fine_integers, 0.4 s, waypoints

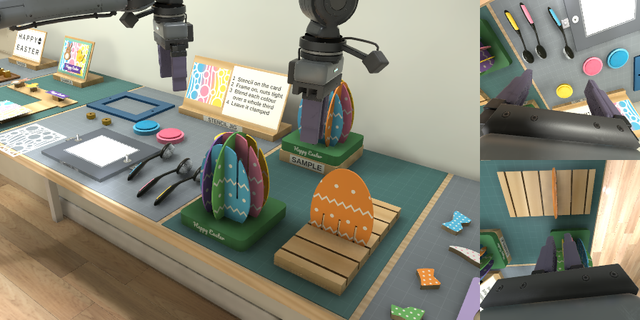R 390 -57 198, -4 -3 -100, -78 -63 5, 17. L 254 299 204, 0 0 -100, 0 100 0, 94. Base. Camera 14 -620 491, 36 81 -46, 92 -39 1
38961,-5709,19839,27975,-13361,-362,1707,25409,29887,20394,-1,31412,3,9400,0,0,0

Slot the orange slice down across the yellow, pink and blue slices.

40536,-6603,17439,26854,-15522,-298,1707,25391,29873,20387,0,31415,1,9400,1,-6,4
